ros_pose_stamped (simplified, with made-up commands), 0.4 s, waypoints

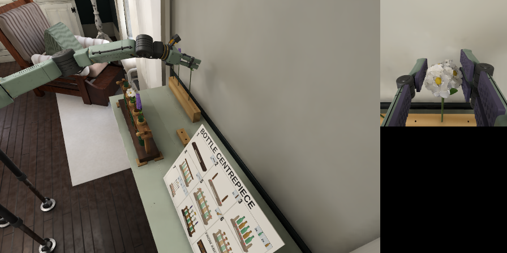R 1089 -50 302, 91 1 -41, 1 -100 0, 44. Base. Camera 664 -870 781, 34 63 -70, 91 -41 6
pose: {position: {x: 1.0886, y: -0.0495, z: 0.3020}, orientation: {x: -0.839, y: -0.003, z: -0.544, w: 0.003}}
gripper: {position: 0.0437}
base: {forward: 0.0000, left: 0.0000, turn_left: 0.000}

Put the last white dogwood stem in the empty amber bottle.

pose: {position: {x: 1.0478, y: -0.0442, z: 0.3582}, orientation: {x: -0.839, y: -0.014, z: -0.544, w: 0.012}}
gripper: {position: 0.0317}
